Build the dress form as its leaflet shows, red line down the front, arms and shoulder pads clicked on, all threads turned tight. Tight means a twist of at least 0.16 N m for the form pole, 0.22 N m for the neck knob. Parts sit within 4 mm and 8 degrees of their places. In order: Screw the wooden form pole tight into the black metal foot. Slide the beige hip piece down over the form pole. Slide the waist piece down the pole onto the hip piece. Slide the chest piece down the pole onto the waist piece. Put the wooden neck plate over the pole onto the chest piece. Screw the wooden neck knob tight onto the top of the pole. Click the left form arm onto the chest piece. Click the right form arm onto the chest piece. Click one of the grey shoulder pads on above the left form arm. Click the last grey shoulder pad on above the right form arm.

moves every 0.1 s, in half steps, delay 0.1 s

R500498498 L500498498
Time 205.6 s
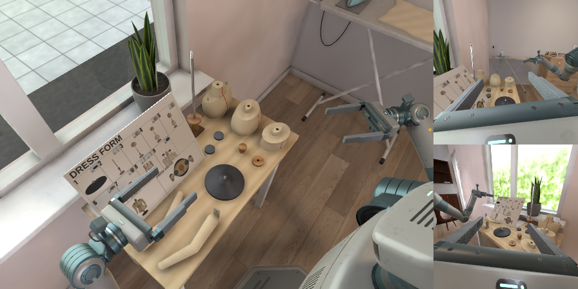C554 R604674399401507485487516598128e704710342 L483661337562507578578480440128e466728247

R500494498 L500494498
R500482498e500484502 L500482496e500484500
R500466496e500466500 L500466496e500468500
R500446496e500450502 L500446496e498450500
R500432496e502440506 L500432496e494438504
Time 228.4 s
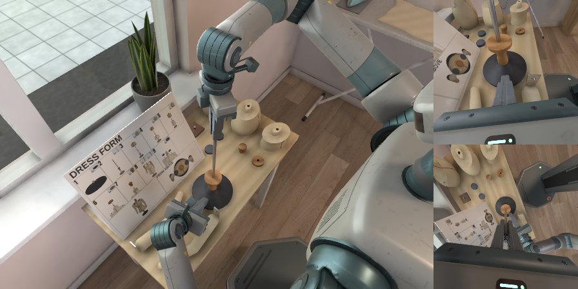C554 R508652368500600500534500406010e559591435 L501731355535567566589500454000e511719240

hold
hold
R500498500500546500500e504484496
R500498500500592500500
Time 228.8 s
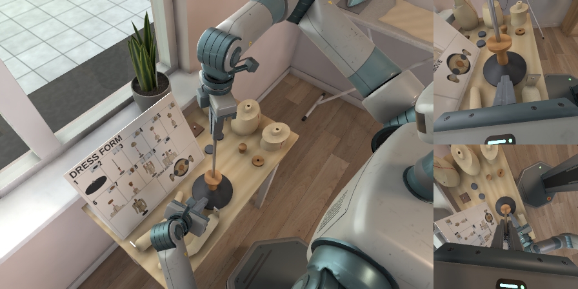C554 R508652368500600500534500406010e559591435 L501731355535566567589500454000e511719239

R500498500500632500500e512460492
R500498500500646498500
R500498500500652498500e512452488
R500500500500652498500
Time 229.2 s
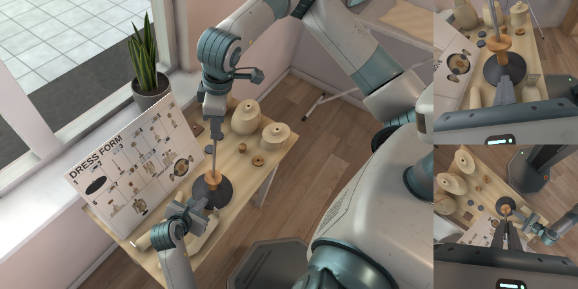C554 R508652368500600500489500401010e560586434 L501731355535566567589500454000e511719239

R502500500502654498500
R502500500502654498500e513448480
R502500500502654498500
R502500502502654498500e513444474
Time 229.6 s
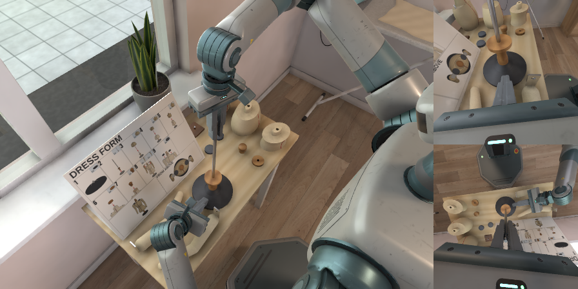C554 R507652368500600500414500449010e562578432 L501731355535566567589500454000e511719239

R502500502502654498500
R502500502502654498500e511442470
R502500500502654498500
R502500500502648498500e509442462
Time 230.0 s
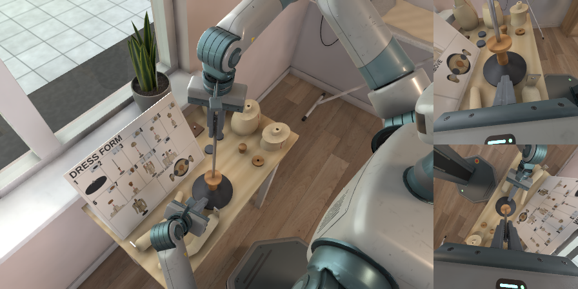C554 R507652368500600499405500530010e565570429 L501731355535566567589500454000e511719239

R502500500502622498500
R502498502500594498500
R502498502500570498500
R502498502500558498500
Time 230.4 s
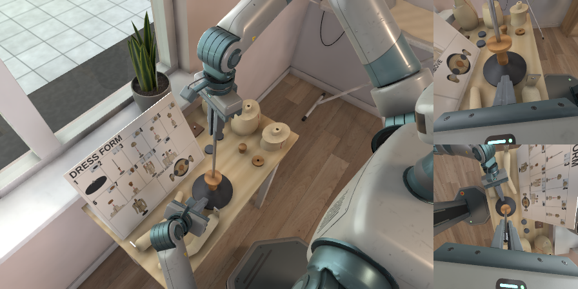C554 R507652368500600500447500585010e567562424 L501731355535566567589500454000e511719239

R502498500500552496500e499478480
R502498500500550496500
R502498500500550496500
R502498500500550496500
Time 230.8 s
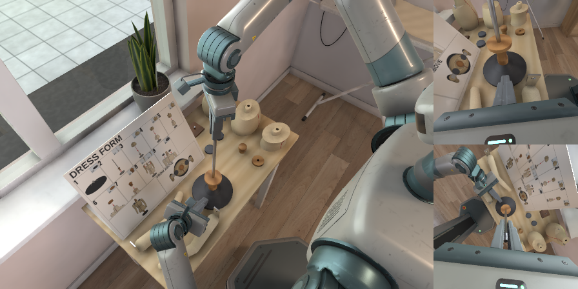C554 R507652368500600500471500596010e568558421 L501731355535566567589500454000e511719239

R502498500500550496500
R502498500500552496500
R502498500500552496500
R502498500500556496500
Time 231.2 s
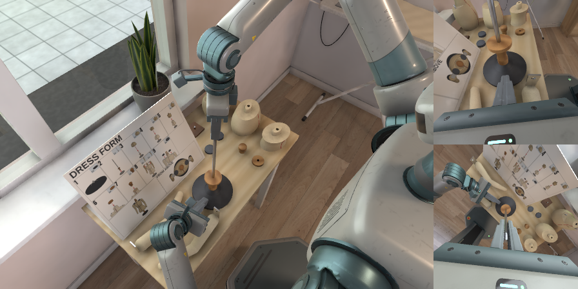C554 R507652368500600500502500600010e569555419 L501731355535566567589500454000e511719239

R502500500500580496500e503466464
R502500500500610496500
R502500500500636496500
R502500500502648496500
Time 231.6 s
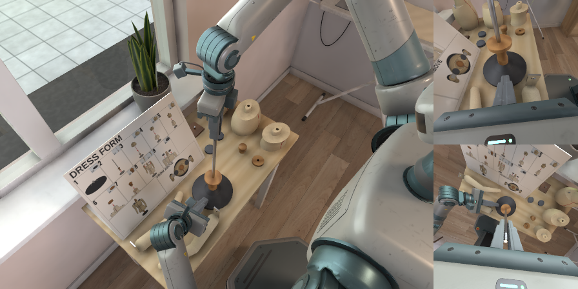C554 R507652368500600500541500591010e569550414 L501731355535566567589500454000e511719239

R502500500502652496500
R502500500502654496500
R502500500502654496500
R502500500504646496500
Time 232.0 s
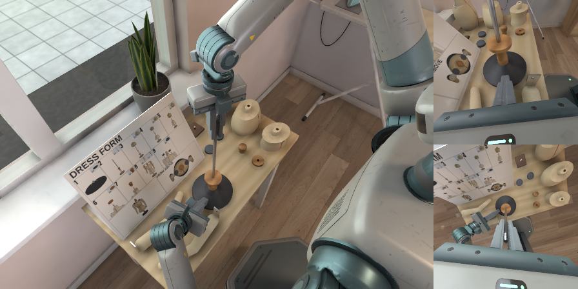C554 R507652368500600499594500534010e571541403 L501731355535566567589500454000e511719239

R502498502504608496500
hold
R502498502
hold
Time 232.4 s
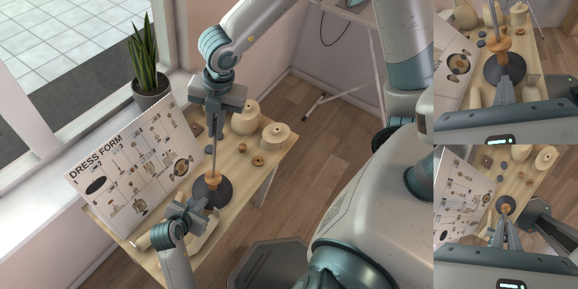C554 R507652368500600498595500470010e572535392 L501731355535566567589500454000e511719240

hold
hold
R502500500502500498514
hold
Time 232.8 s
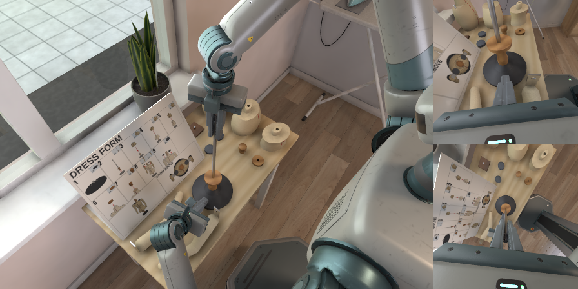C554 R507652368500600499594500466010e572534391 L501731355535566567589500454000e511719240

hold
hold
R504500502500490500500
R502500502500454500500e496524550
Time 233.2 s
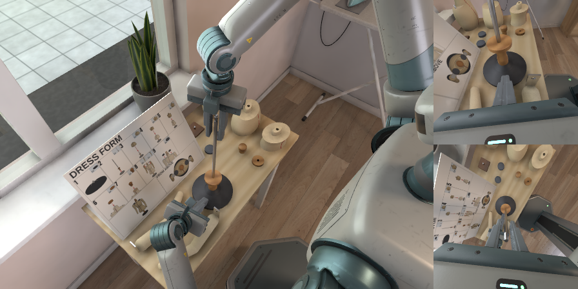C554 R507652368500600500594499466024e572534390 L501731355535566567589500454000e511719240

R502500502500410500500
R502500502500374500500
R502500504498358500500
R502500502498352500500
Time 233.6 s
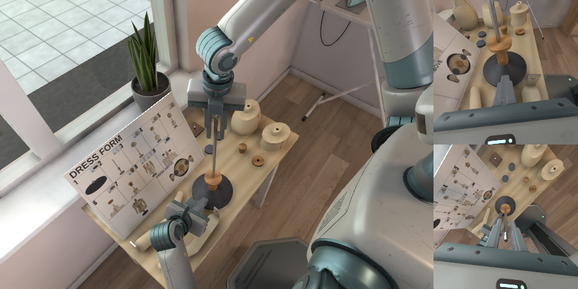C554 R507652368501600500600499502024e571539399 L501731355535566567589500454000e511719240

R500498502498352500500
R500498502498350502500
R500498500498350502500
R502500502498350502500e488564560
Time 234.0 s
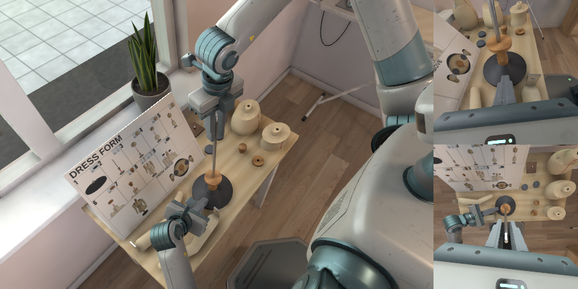C554 R508652368501600500575499566024e569549412 L501731355535566567589500454000e511719239

R502500500500350500500
R502500500500350500500
R502500500498350500500
R500500502498350500500e485564541
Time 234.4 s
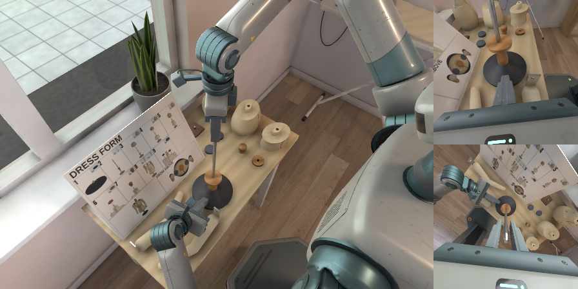C554 R508652368501600500493500600024e567558421 L501731355535566567589500454000e511719239

R502500502498350500500
R502500500498350500500
R502500500498354500500e487554528
R500500500498380500500
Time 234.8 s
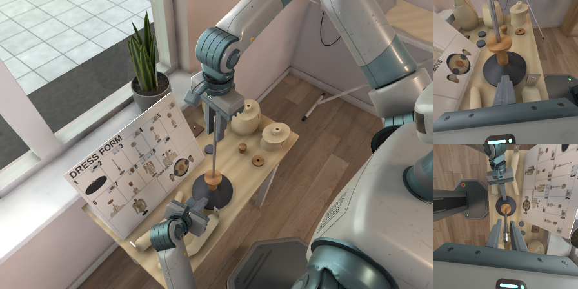C554 R508652368501600500423501563024e565568428 L501731355535566567589500454000e511719239

R500498500500408500500
R502498500500432500500
R502500500500444500500
R502500502500448500500
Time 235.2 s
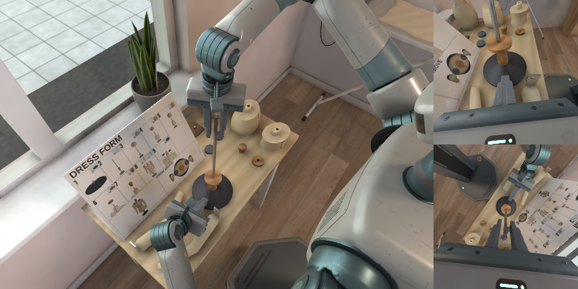C554 R507652368501600500401501510024e563574430 L501731355535566567589500454000e511719239

R502500502498446500500
R502500502498420500500e494526512
R502498500498392500500
R502500500500368500500
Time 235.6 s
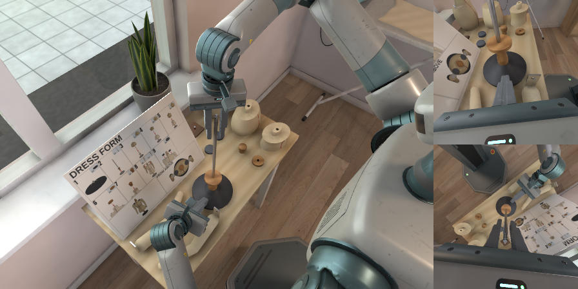C554 R507652368501600500402501479024e563578432 L501731355535566567589500454000e511719239

R502500500500356500500e486546512
R500500500500354500500
R502500500498354500500e492532508
R500500500498354500500
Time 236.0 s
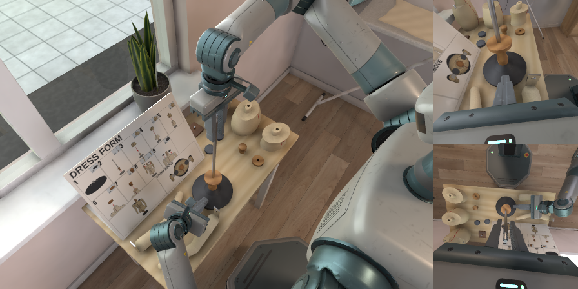C554 R508652368501600500441501419024e560584434 L501731355535566567589500454000e511719239

R502500502498356500500e492530506
R502500502500390500500
R502498500500434500500
hold
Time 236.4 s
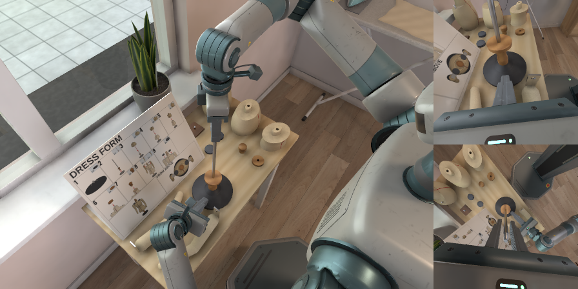C554 R507652368501600500513500401024e559589435 L501731355535566567589500454000e511719239

R502498500500492500476
hold
hold
hold
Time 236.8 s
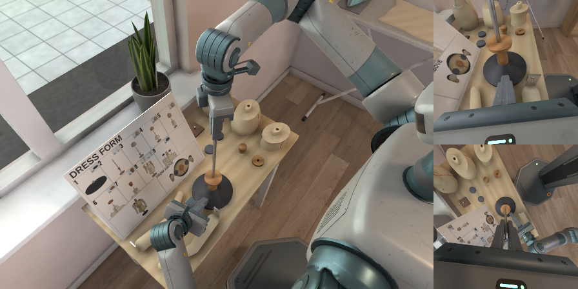C554 R507652368501600500525500403009e559590435 L501731355535566567589500454000e511719239

R502500500500504500500
R502500500500540500500
R502500500500586500500
R502500500500624500500e512464494
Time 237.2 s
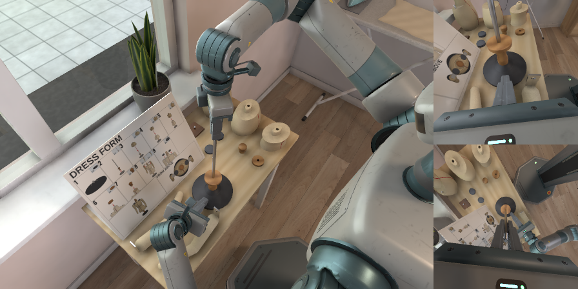C554 R508652368501600500516500401010e559589435 L501731355535566567589500454000e511719239

R502500500500642500500
R502500500502648500500
R502500500502650500500e512452486
R502500500502650500500
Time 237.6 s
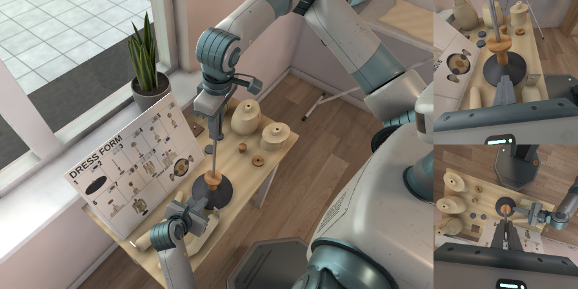C554 R507652368501600499444500417010e561584434 L501731355535566567589500454000e511719239

R502500500502650500500e513446480
R502500500502650498500
R502500500502650498500e511444474
R502500500502652498500
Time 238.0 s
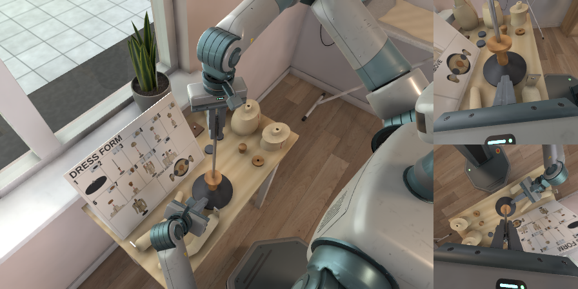C554 R507652368500600499404500473010e563576432 L501731355535566567589500454000e511719239

R502500500502652498500
R502500500502652498500e509442464
R502500500502650496500
R502500500502650496500
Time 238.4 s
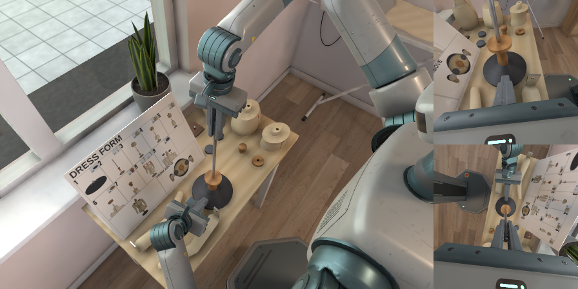C554 R507652368499600499420500560010e566567428 L501731355535566567589500454000e511719239

R502500500502650496500e508440452
R502500500502652496500
R502500500500648496500
R502500500500624496500e504450452
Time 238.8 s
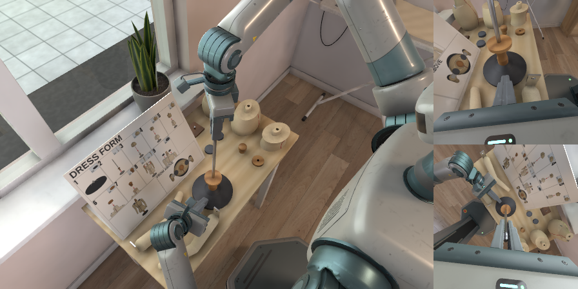C554 R507653368499600500489500599010e568558421 L501731355535566567589500454000e511719239

R502500500500594496500
R502500500500570496500
R502500500500556498500
R502500500500552498500
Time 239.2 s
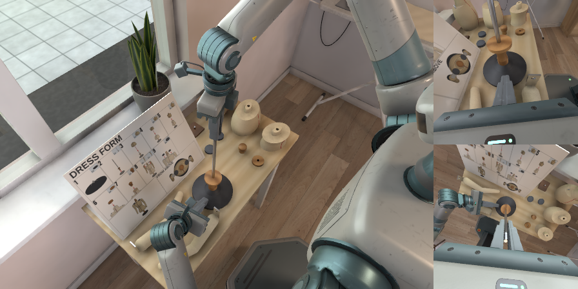C554 R508653368500600500541500591010e569550415 L501731355535566567589500454000e511719239

R502500500500554498500
R502500500500576498500
R502500500500606498500
R502500500500630498500e502452428
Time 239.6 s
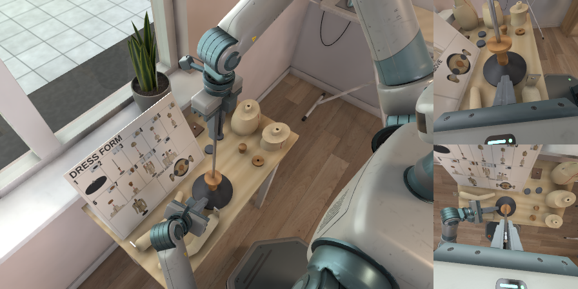C554 R508653368500600500564500577010e570547411 L501731355535566567589500454000e511719239

R502500500500644498500
R502500500500648498500
R502500502500646498500
R500500502502610498500
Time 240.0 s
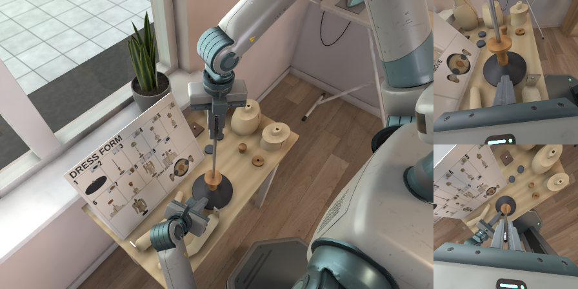C554 R507653368500600499600500505010e571539399 L501731355535566567589500454000e511719239

R502500502502566498500
hold
R502500502
hold
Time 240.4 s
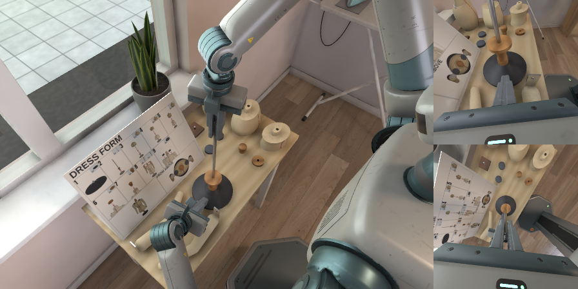C554 R507653368500600499595500468010e572534391 L501731355535566567589500454000e511719240

hold
R502500502502500498514
hold
hold
hold
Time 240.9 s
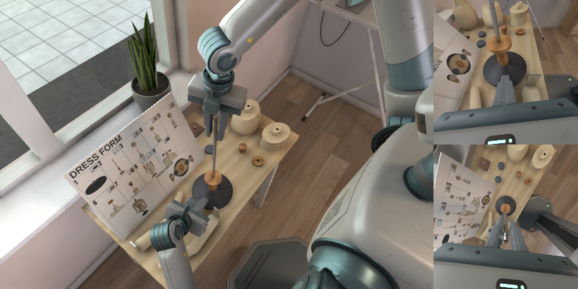C554 R507653368500600499594500467024e572534390 L501731355535566567589500454000e511719240

R502500502500494500500
R502500500500458500500e496524548
R502500500500414500500
R502500502498378500500
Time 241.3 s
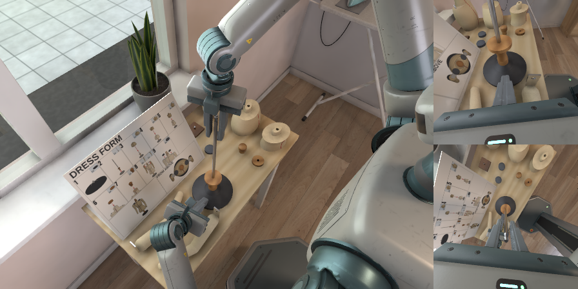C554 R507653368501600500596499471024e571535391 L501731355535566567589500454000e511719240

R502500504498360500500
R502498502498354500500
R500498502498352502500
R500498502498350502500
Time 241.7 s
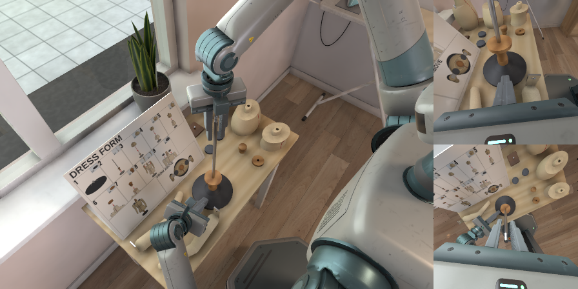C554 R508653368501600500592499539024e570543406 L501731355535566567589500454000e511719239

R502500502498350500500
R502500502500350500500e486564560
R502500500500350500500
R500500500498350502500
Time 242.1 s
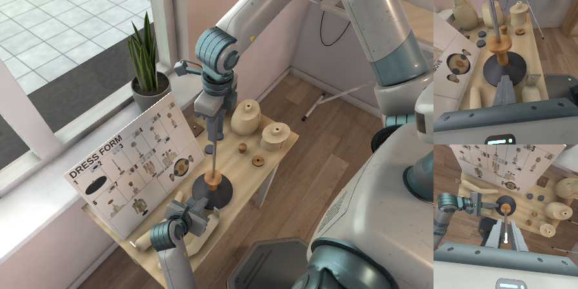C554 R508653368501600500535500594024e568554418 L501731355535566567589500454000e511719239

R502500500498350500500e486562546
R502500502498350500500
R502500500498350500500
R502500500498348500500e485558532
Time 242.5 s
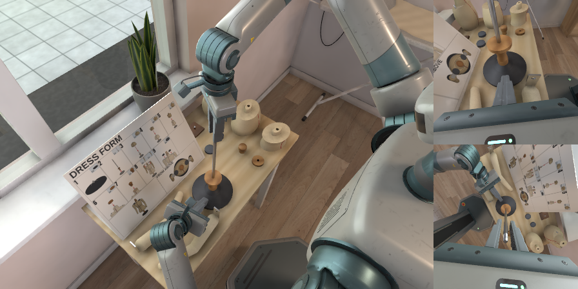C554 R507653368501600500465500594024e566563425 L501731355535566567589500454000e511719239

R500500500498348500500
R500500500498348500500
R502500500498350500500e487554524
R502500502500350500500
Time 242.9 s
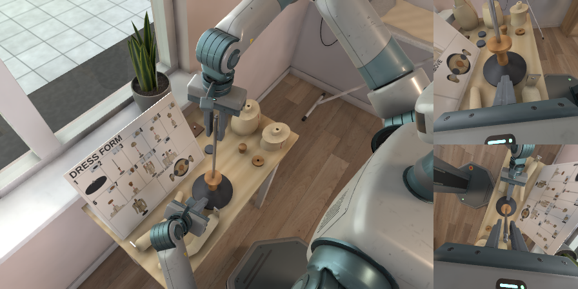C554 R507653368501600500404501529024e564572430 L501731355535566567589500454000e511719239

R502498502500350500500
R502498500500350500500e485550516
R502500500498350500500
R502500500498352500500e488546514
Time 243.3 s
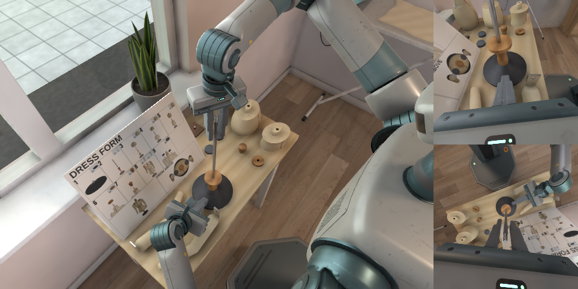C554 R508653368501600500413501450024e561581433 L501731355535566567589500454000e511719239

R502500502498354500500e492532508
R500500502500354500500
R500500500500354500500e490530506
R502500500500386500500
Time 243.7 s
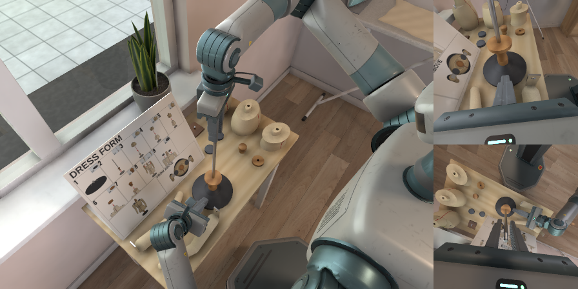C554 R508653368501600500465500406024e560587434 L501731355535566567589500454000e511719239

R502500500500430500500
hold
R502498500500490500477
hold
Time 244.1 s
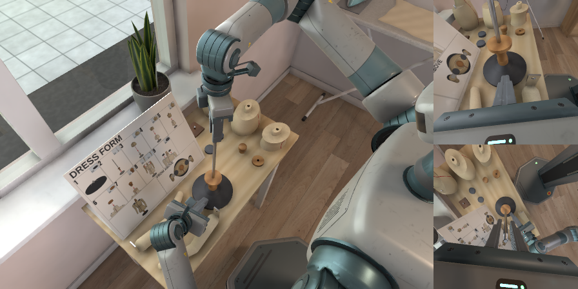C554 R507653368501600500524500403024e559590435 L501731355535566567589500454000e511719239

hold
hold
R502498500500504500500
R502498500500536500500
R502498500500580500500e508476496
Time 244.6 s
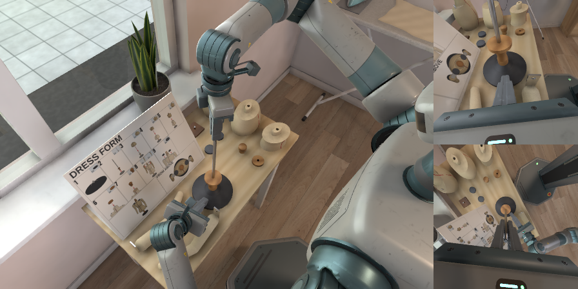C554 R507653368501600500524500403009e559590435 L501731355535566567589500454000e511719239

R502498500500620500500
R502498500500640500500
R502498500502648500500e512454488
R502498500502650500500
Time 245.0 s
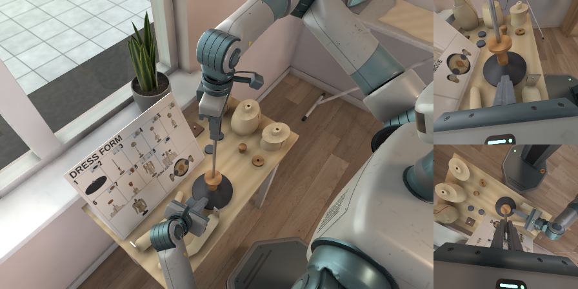C554 R508653368501600500464500407009e560586434 L501731355535566567589500454000e511719239

R502498500502650500500e513448482
R502498500502652500500
R502500500502652498500e513444476
R502500500502652498500
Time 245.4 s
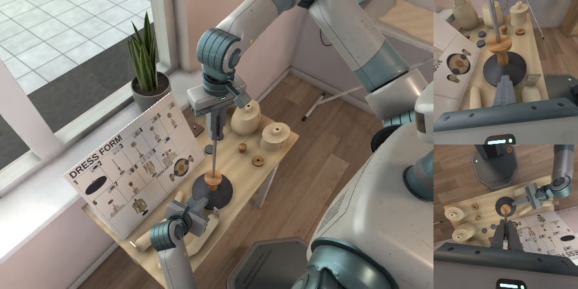C554 R507653368500600499408500462010e562578432 L501731355535566567589500454000e511719239

R502500500502650498500
R502500500502650498500e509444470
R502500500502650498500
R502500500502650498500
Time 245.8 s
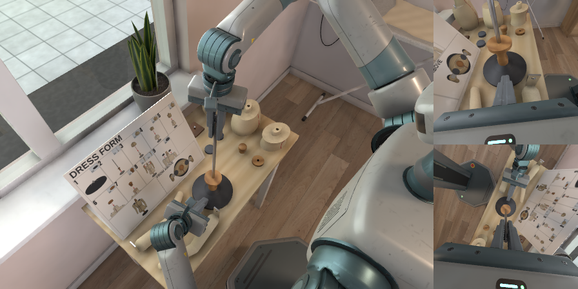C554 R507653368500600499409500541010e565570429 L501731355535566567589500454000e511719239

R502498500502626496500e507450464
R502498500502598496500
R502498500500572496500
R502498500500558496500
